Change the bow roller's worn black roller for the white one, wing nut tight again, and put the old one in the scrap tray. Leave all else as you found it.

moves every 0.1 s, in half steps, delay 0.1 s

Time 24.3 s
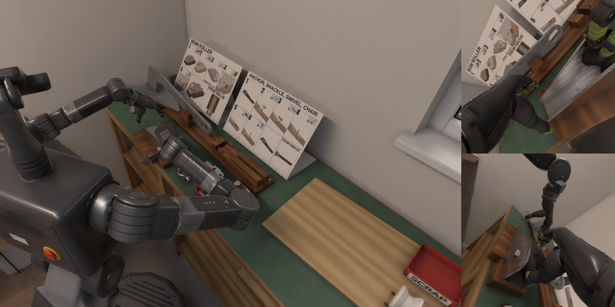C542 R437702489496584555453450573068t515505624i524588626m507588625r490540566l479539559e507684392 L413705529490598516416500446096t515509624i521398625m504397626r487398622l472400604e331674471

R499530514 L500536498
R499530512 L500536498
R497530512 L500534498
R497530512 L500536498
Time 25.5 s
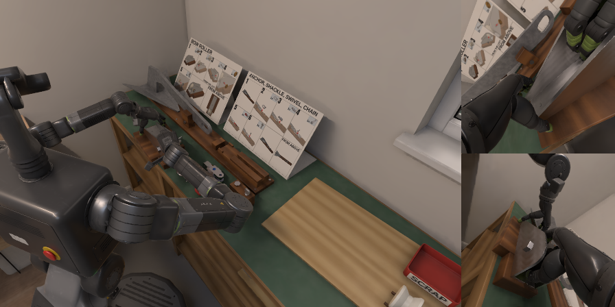C542 R436713494496583555453450573061t515509624i524586626m507584626r490540566l479539559e504688393 L413718529490598516416501446088t515502625i521398625m504401625r487401622l472415609e331679469

Rt500504500m500495500 Lt500497500r500504500l500505500
Rt500504500m500499500 Lt500496500m500505500r500504500l500505500
Rt500504500i500502500 Lm500505500r500504500l500504500
Rt500504500 Lt500497500m500505500r500504500l500505500
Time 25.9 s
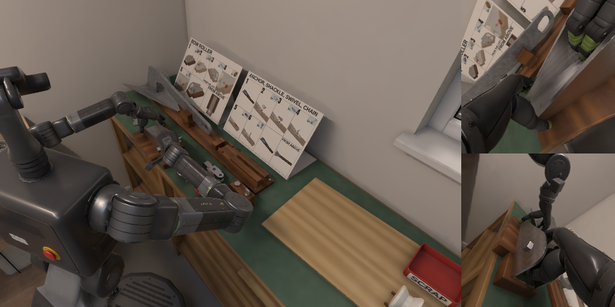C542 R436713494496584555453450573057t515513624i524588626m507582626r490540566l479539559e504688393 L413718529490598516416501446081t515498625i521397625m504406625r487406622l472422609e331679469

Rt500504500 Lt500497500m500505500r500504500l500505500
Rt500503500i500502500 Lt500496500m500499500r500504500l500505500
Rt500503500 Lm500499500r500499500l500505500
Rt500503500 Lt500497500r500499500l500505500
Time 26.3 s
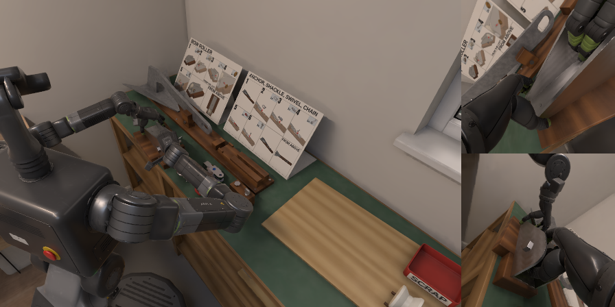C542 R437713494496584555453450573054t515518625i524591626m507583626r490540566l479539559e504688393 L414718530490598516416501446077t515494625i521398625m504408626r487409622l472428609e331679469

Rt500503500i500502500 Lt500496500l500505500
Rt500503500 Ll500505500
Rt500502499i500499500m500497499 Lt500498500i500502501m500501500l500496502
Rt501514497i499492500m499491498r500500498l500500498 Lt501486499i500509502m500504499r500502500l500473498
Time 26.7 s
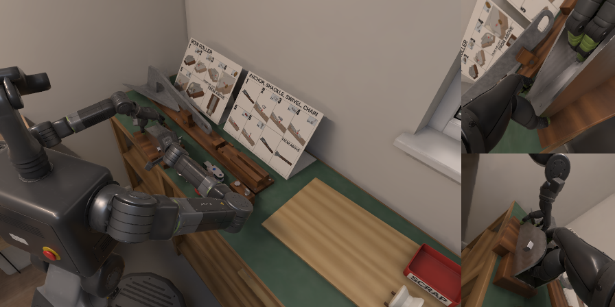C542 R437713494496584555453450573053t515520625i524593626m507583626r490540566l479539559e504688392 L413718529490598516416500446075t515493625i521397625m504407626r487408622l472434609e331679469

Rt502525493i499486500m499486497r500500497 Lt501473496i499516503m500508499r500503500
Rt502528491i499486500m499484496l501500497 Lt502468495i499518503m500509499r500504500
Rt502529491i500488500m499482496r500500497 Lm500507500r500502500
Rt502530491r500500497l501501497 Lt502467495r500499500
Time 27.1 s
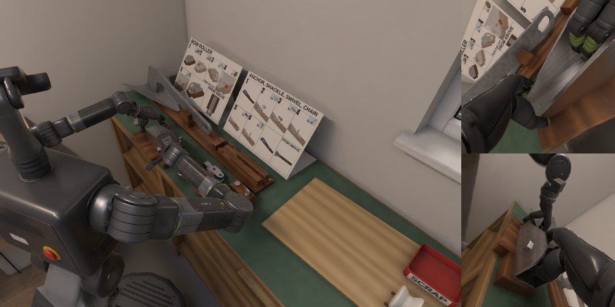C542 R437713494496584555453450573046t516522624i523585626m507580625r490541564l479539557e504688393 L414718530490598516416500446072t515492625i520401626m504411625r487410622l472407608e332679469

Lt502467494i500514502m500505500r500498500
Rr500500497l500500498 Li500513502
Rl500500498 Lr500502500
hold
Rr500501497l500501498
Lr500499500
hold
Rr500501497l500501499
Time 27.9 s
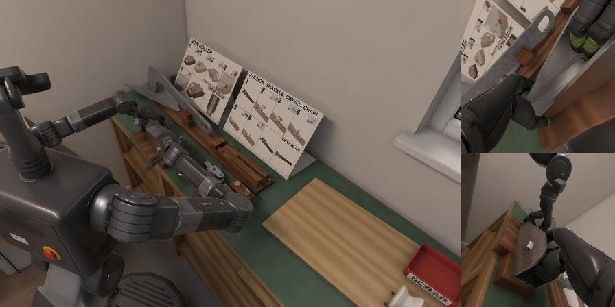C542 R437713494496584555453450573045t515522624i523585626m507580625r490543557l478541552e504688393 L414718530490598516416500446071t515492625i520401626m504410625r487409622l472407607e332679469

Lr500501500
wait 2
R500494500 L497494497
R500490500 L497490497
R500484498 L497486497
R500480498 L497480497
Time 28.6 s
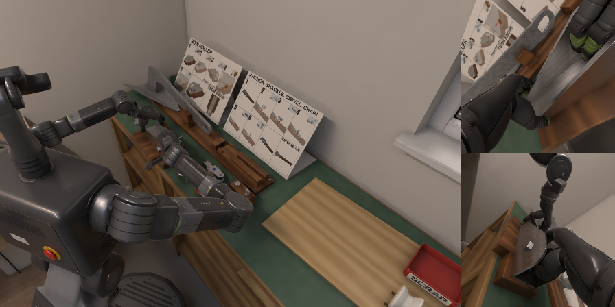C542 R437713494496584554453451573045t515522624i523584626m507579625r490543556l478541551e504687393 L414717530489598515416499446071t515492625i520401626m504410625r487409622l472407607e332679469

R500478498 L497476497
R500476498 L497472497
R500476498
Lt499467494i500512502r500499500
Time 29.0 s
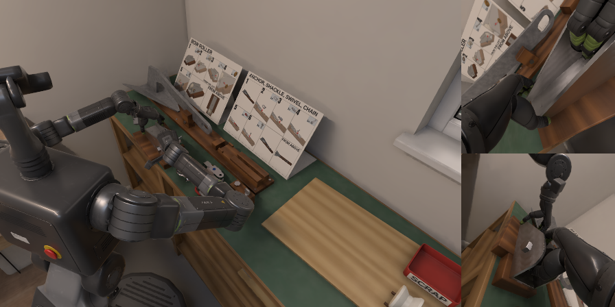C542 R437712494496584553453451574045t515521624i523583626m507579625r490543556l478541551e505687393 L413717529489598515416499446071t517492625i521402626m504411625r487410622l472407607e331678469

Rt502531490i500493499
hold
Lt498467494i500512502r500501500
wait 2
R500476500 L502474499
R500474500 L504470499t497467494r500499500
R500468498 L504466501
